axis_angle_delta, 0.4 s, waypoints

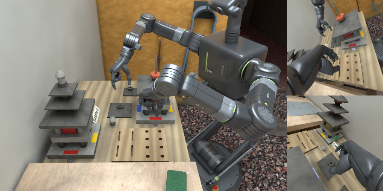R 548 -157 150, -3 34 -94, 100 7 -1, 43, tips 16 7 124, 15 86 126, 6 44 74, -10 40 66, -22 39 59. L 535 149 197, 0 0 -100, -1 100 0, 20, tips 15 -29 125, 23 -64 125, 7 -64 125, -10 -40 66, -21 -39 59. Base. Camera 857 695 700, -37 -74 -56, -89 45 0

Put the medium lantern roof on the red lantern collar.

right position: 1.6 -0.6 -9.6; rotation: 0.30 -0.80 -0.51 0.3; thumb: 0.0 0.0 0.0; index: 0.0 0.0 0.0; middle: 0.0 0.0 0.0; ring: 0.0 0.0 0.0; little: 0.0 0.0 0.0
left position: 0.0 0.0 0.0; gripper: 2.0; thumb: 0.0 0.0 -0.1; index: 0.0 0.0 0.0; middle: 0.0 0.0 0.1; ring: 0.0 0.0 0.0; little: 0.0 0.0 -0.1
base: 0.0 0.0 0.0
